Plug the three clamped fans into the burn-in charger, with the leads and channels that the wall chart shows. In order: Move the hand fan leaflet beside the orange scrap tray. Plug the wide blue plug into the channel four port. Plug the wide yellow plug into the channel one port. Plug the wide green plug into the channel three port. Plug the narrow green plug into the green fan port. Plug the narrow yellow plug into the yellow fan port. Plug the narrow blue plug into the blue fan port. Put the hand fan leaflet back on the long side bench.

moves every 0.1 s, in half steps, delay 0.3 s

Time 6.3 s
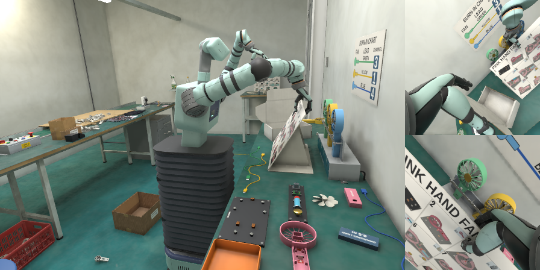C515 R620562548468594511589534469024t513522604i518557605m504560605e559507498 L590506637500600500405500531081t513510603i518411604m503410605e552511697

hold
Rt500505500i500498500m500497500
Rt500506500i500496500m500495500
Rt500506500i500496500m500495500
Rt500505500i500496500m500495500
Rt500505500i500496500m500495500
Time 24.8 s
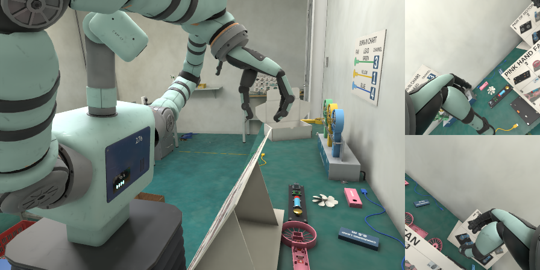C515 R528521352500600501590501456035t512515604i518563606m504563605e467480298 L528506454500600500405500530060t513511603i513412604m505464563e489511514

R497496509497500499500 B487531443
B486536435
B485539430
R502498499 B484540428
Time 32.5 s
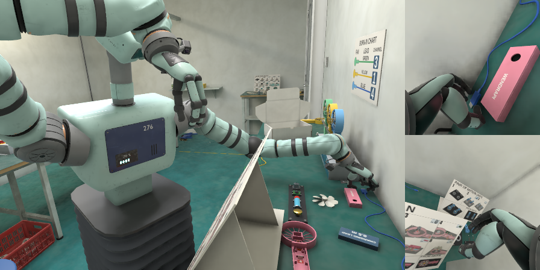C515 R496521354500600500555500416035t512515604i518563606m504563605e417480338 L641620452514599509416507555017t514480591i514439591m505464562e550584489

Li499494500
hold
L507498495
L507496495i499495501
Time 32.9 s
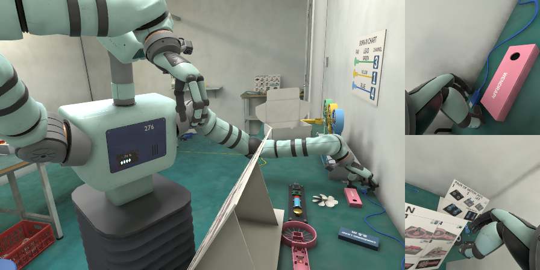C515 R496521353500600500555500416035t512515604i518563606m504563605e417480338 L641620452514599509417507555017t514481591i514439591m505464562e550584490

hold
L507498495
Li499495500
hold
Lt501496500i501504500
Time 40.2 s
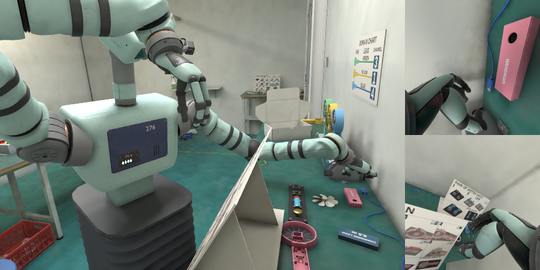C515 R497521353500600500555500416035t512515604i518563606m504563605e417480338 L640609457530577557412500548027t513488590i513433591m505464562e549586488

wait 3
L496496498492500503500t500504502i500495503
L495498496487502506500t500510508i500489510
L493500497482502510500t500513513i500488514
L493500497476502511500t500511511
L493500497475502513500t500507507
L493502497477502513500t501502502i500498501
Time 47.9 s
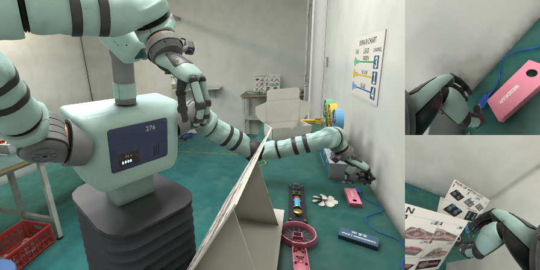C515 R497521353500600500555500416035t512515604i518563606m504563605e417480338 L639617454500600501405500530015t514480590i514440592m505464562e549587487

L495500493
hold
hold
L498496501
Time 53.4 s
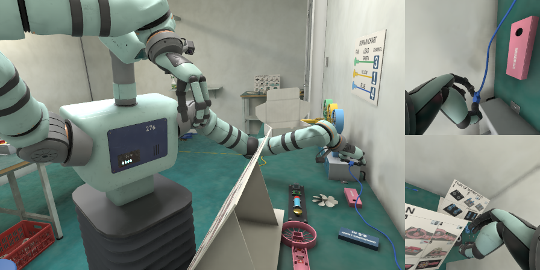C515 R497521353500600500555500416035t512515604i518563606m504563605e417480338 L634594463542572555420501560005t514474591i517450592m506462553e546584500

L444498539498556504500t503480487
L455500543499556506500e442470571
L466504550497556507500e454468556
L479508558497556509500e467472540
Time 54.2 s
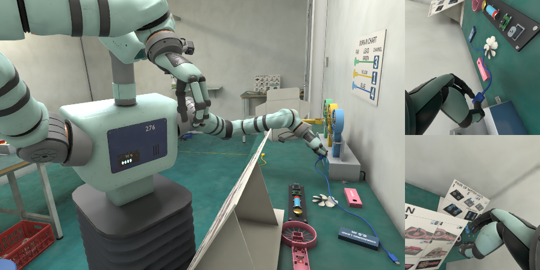C515 R497521353500600500555500416035t512515604i518563606m504563605e417480338 L617594479563577509487499599005t518474591i515451592m506462553e526574530

L516508559502542511500
L511504541502528506500
L503500522502514503500
hold
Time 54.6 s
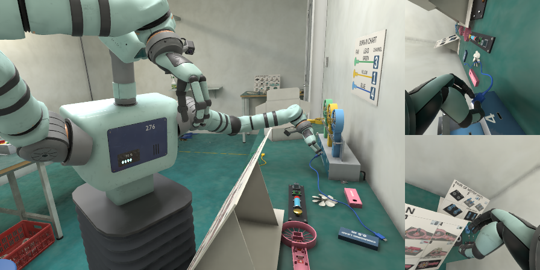C515 R497521353500600500555500416035t512515604i518563606m504563605e417479338 L621598494554583484526501596005t518474591i515451592m506462553e533568528

Lt499480487
hold
hold
hold
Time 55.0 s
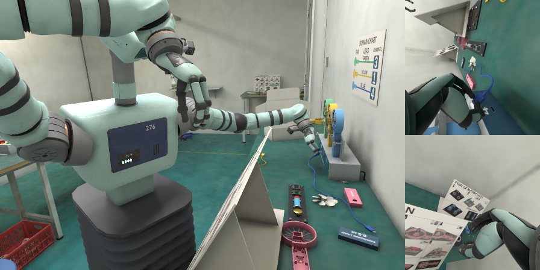C515 R497521353500600500555500416035t512515604i518563606m504563605e417480338 L622599498551584480536501593005t518474592i515451592m506462553e539565524

hold
hold
hold
hold
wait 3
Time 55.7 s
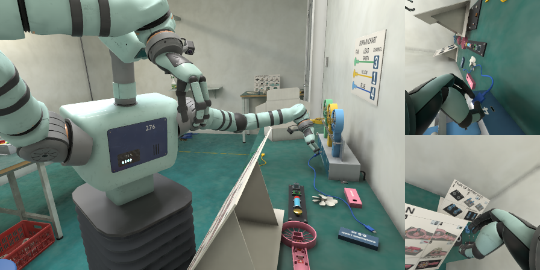C515 R497521353500600500555500416035t512515604i518563606m504563605e417479338 L622599498551584480535501594005t517474592i515451592m506462553e539565524

hold
L489504502504500509500
L482512505509500520500t499480486
L476520507512498528500
L470526509512498535500
L468526510514498539500
L468526510514498539500
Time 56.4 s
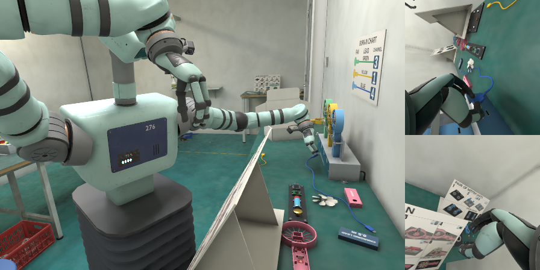C515 R497521353500600500555500416035t512515604i518563606m504563605e417479338 L620601499542590484535500594005t517474592i515451592m506462553e540563524

L470530509513496537500
L474532508513496533500
L480536506508498522500
L488538503503500512500
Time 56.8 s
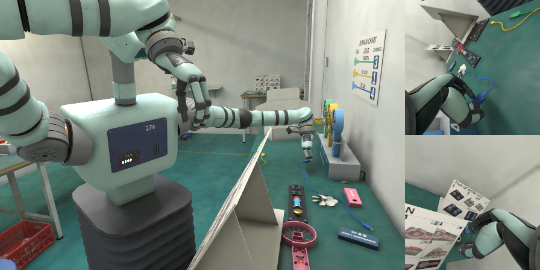C515 R497521353500600500555500416035t512515604i518563606m504563605e417479338 L612609501515599494533500594005t517474592i515451592m506462553e544560521

L493532500
L494522499
L496510501t499480486i504517488
hold
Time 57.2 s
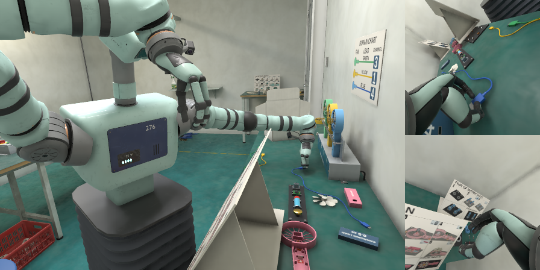C515 R497521353500600500555500416035t512515604i518563606m504563605e417479338 L609618502500600499532501595005t517474592i515451592m506462553e549563514

hold
hold
Lt499484490i503514491
Lt499494497i501506497
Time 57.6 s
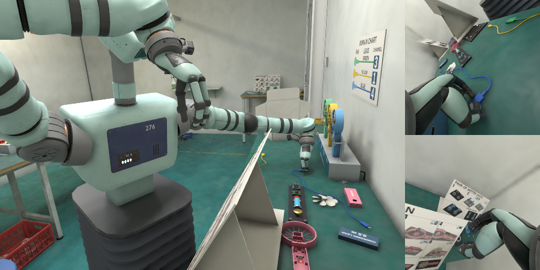C515 R497521353500600500555500416035t512515604i518563606m504563605e417479338 L609620502500600499532500595005t516474591i515451592m506462553e549563514

Lt500501500i500499500
Lt500502500
Lt500503500i500498500
Lt500503500i499497500
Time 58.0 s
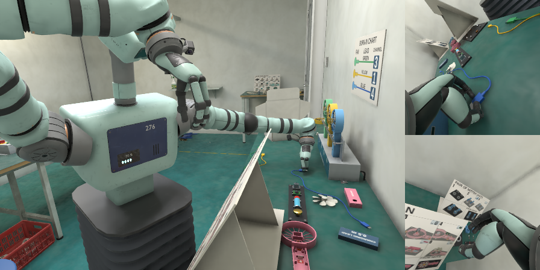C515 R497521353500600500555500416035t512515604i518563606m504563605e417479338 L609620503500600500532500595005t516474591i515450592m506462553e549563514

Lt500505500i499493500m500500501
Lt499507500i499491499m500501505
Lt498505500
Lt498502500m500500505
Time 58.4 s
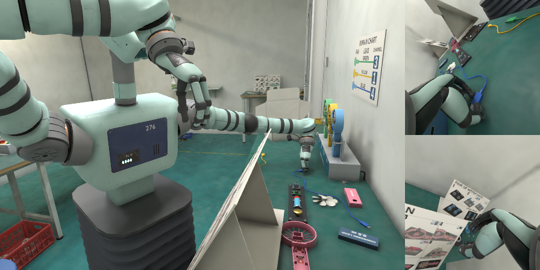C515 R497521353500600500555500416035t512515604i518563606m504563605e417479338 L609620502500600499532501595011t516478591i515447592m506462553e549563514

Lm500500505
hold
Lm500501503
hold
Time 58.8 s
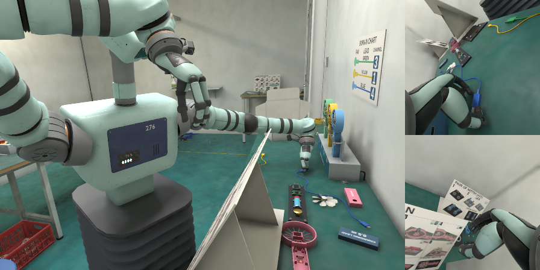C515 R497521353500600500555500416035t512515604i518563606m504563605e417479338 L609620502500600499532501595018t514482591i514440591m506463558e549563514

L497492499m500500501
L497472499
L500450500503500501500
L504442499e506480501
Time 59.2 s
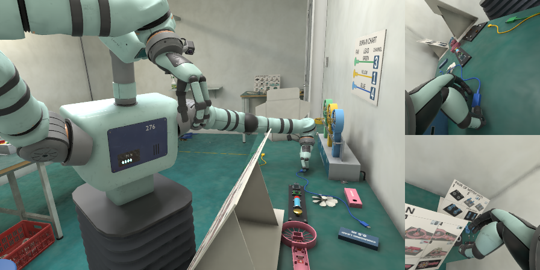C515 R497521353500600500555500416035t512515604i518563606m504563605e417479338 L609620502500600499532501595018t514482591i514440591m506464562e549563514

L508446497
L505466497
L499486498
hold
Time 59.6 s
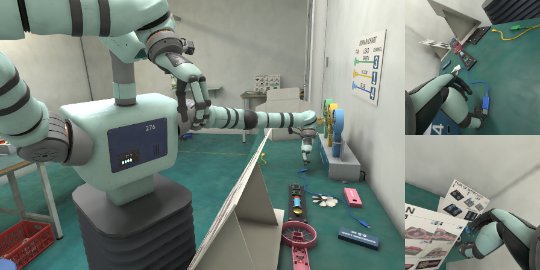C515 R497521353500600500555500416035t512515604i518563606m504563605e417480338 L610609502500600501532499595018t514482591i514440591m506463562e549559515

hold
hold
hold
hold
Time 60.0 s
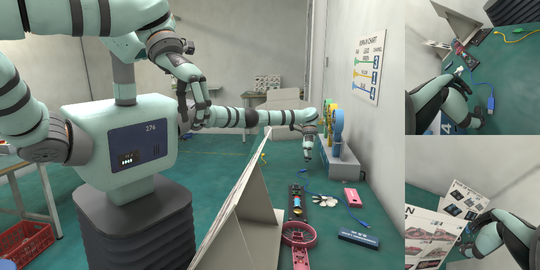C515 R497521353500600500555500416035t512515604i518563606m504563605e417480338 L611608502500600501532499595018t514482591i514440591m506463562e550558515

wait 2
L497496502498482501500
L498496504497464499500t500497499i500503499
L499496506499448498500t500499499i500501500
L499496506500436500500t500497499i500502499
L499494506500432500500t499500500i500499500
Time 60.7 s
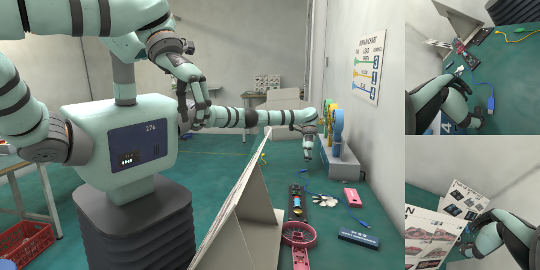C515 R497521353500600500555500416035t512515604i518563606m504563605e417480338 L611608502499600500523500597018t514482591i514440591m506463562e547558518

L500494507499434498500t500500501
L499496506499448498500i500499501
L498498504499464498500t500501500
L498496501499480498500
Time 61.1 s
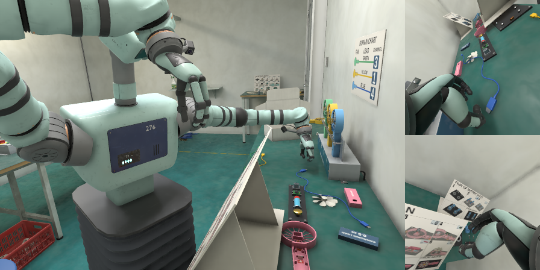C515 R497521353500600500555500416035t512515604i518563606m504563605e417480338 L611608503499600500482499598015t514480590i514441591m506463562e538559527

hold
hold
hold
hold
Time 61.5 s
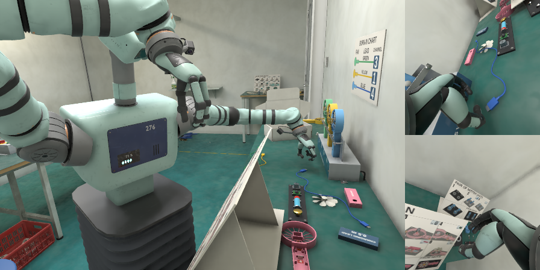C515 R497521353500600500555500416035t512515604i518563606m504563605e417480338 L612608504500600500454500589016t514480591i514440592m506463562e531558533

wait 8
L493506500
L489516498
L485524496
L485530496502498499500
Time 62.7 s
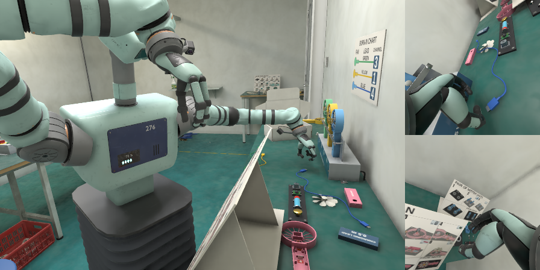C515 R497521353500600500555500416035t512515604i518563606m504563605e417480338 L612608504500600500454500589016t514481590i514440592m506463562e531558533

L486532497
L488532496
L493526497
L497516499
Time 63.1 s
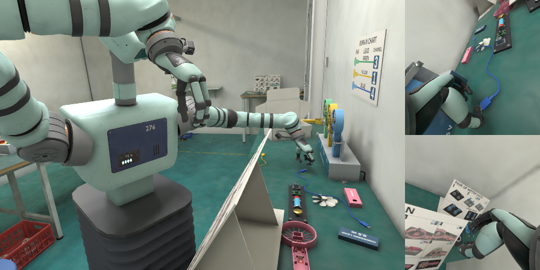C515 R497521353500600500555500416035t512515604i518563606m504563605e417480338 L609614503500600500454500589016t514481590i514440592m506463562e529561533

L497506499
hold
hold
L497496502
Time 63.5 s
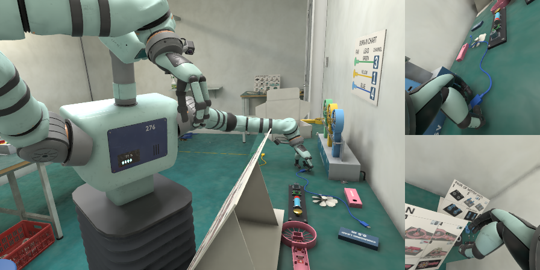C515 R497521353500600500555500416035t512515604i518563606m504563605e417480338 L608620503500600500453500589016t514481590i514440592m506463562e528565532

L497498502
L497500499
L497500499
L497500499
L498502501
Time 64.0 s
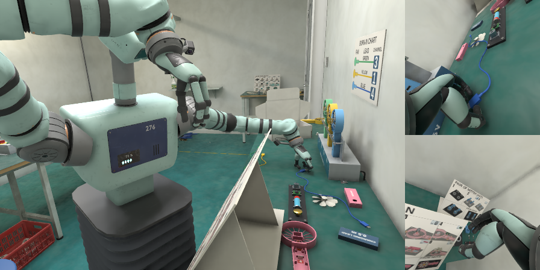C515 R497521353500600500555500416035t512515604i518563606m504563605e417480338 L608621503500600500454500589016t514481590i514440592m506463562e528565532

L498502501
L497500499
L497502499
L497504502
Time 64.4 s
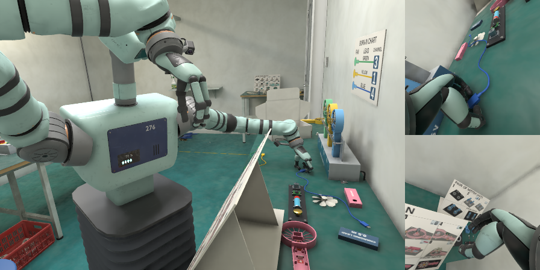C515 R497521353500600500555500416035t512515604i518563606m504563605e417480338 L608622503500600500454500589016t514481590i514440592m506463562e528566532

L498496501
hold
hold
L496498501i499500501
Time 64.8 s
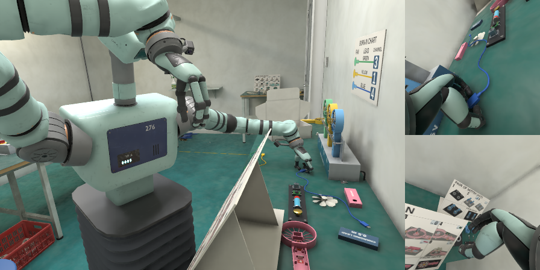C515 R497521353500600500555500416035t512515604i518563606m504563605e417480338 L608622503501600500453500588016t514481590i514441591m506463562e528567532

hold
hold
L497496502
hold
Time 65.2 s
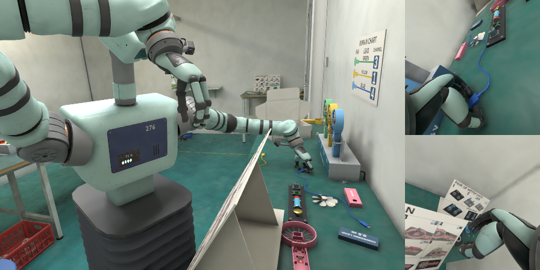C515 R497521353500600500555500416035t512515604i518563606m504563605e417480338 L608622503500600500453500589016t514481590i514441591m506463562e528566532

hold
Lt500497500i500503500
Lt501495500i501505500
Li501505500
L497496499i501505500
Lt500498500i500505500
Li500505500
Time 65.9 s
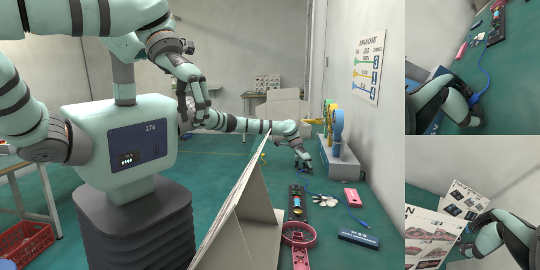C515 R497521353500600500555500416035t512515604i518563606m504563605e417480338 L608622503500600500453500589012t514478590i514444592m506463562e528566532

Lt500498500i501505500
Lt500501500i500501500
Lt500499499i500502498
Lt500496498i500504497m500500497
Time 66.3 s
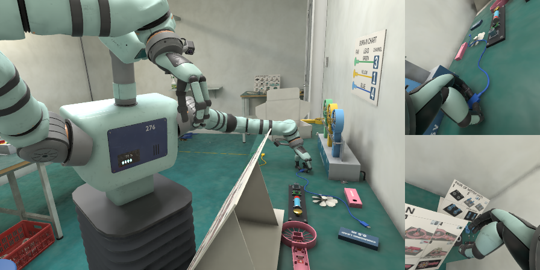C515 R497521353500600500555500416035t512515604i518563606m504563605e417480338 L608622503500600500453500589007t515475590i515449592m506463562e528566532

Lt500494498i501505497
hold
Lt501494498i501506498m500500497
hold
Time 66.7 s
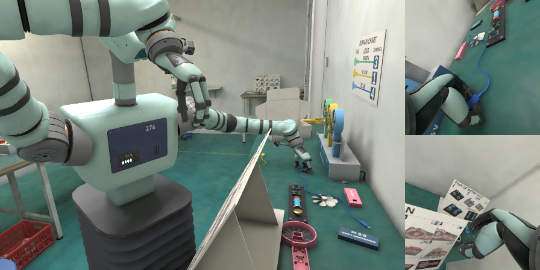C515 R497521353500600500555500416035t512515604i518563606m504563605e417480338 L608622503500600500453500589006t515475590i515450591m506463561e528566532

Lm500500497
Lt500495498m500500497
L497496499505500489500t500496499i501505498
L497496499511500478500t500497499i501504498m500500498
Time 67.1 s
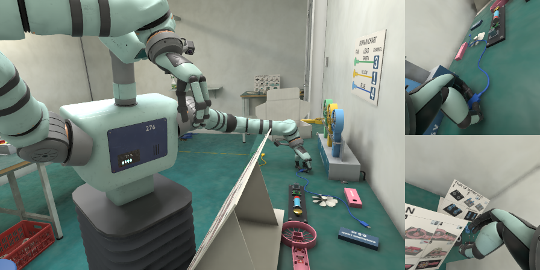C515 R497521353500600500555500416035t512515604i518563606m504563605e417480338 L608622503500600500453500589005t515475590i515450592m506463557e528566532

L494496499518500466500m500499498
L494498499521500459500m500500499
L496498501521500456500t500498499i500503499
L497498499523500455500m500500502
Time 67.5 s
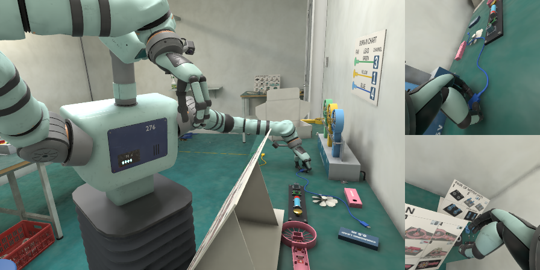C515 R497521353500600500555500416035t512515604i518563606m504563605e417480338 L609621503515598509453500588006t515475590i515450592m506463554e523567535

L496498498523500455500m500500502
L496498498522500458500
L496498498518500466500
L497498499513500477500m500500501
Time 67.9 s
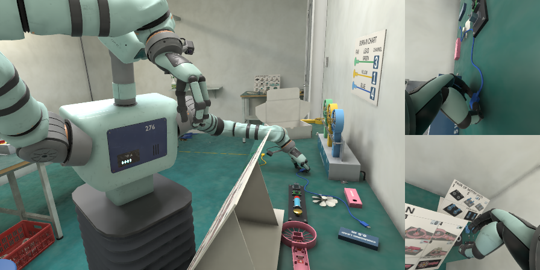C515 R497521353500600500555500416035t512515604i518563606m504563605e417480338 L609621504543588523453500588006t515475590i515450592m506463555e514570537

L497498499508500487500
hold
hold
Li500502499
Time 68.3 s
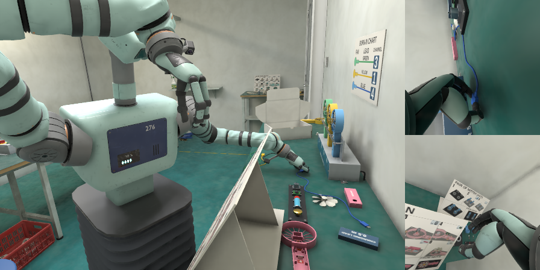C515 R497521353500600500555500416035t512515604i518563606m504563605e417480338 L609621504561572533453499588006t515475590i515450592m506463556e505580535

hold
Lt501494497i501507497m500500501
Lt502487494i503513493
Lt503481489i504518488m500500499
Lm500500498
L498490501499500498500t502480489i504519488
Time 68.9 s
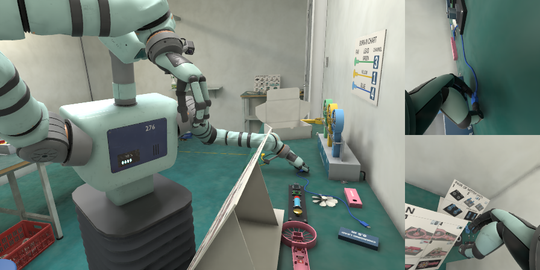C515 R497521353500600500555500416035t512515604i518563606m504563605e417480338 L609621504561572533453499588005t515475590i515450592m506463557e505580535

L498476501m500500498
L500462500m500500498
L499450498e504482509
L497450499e503484508
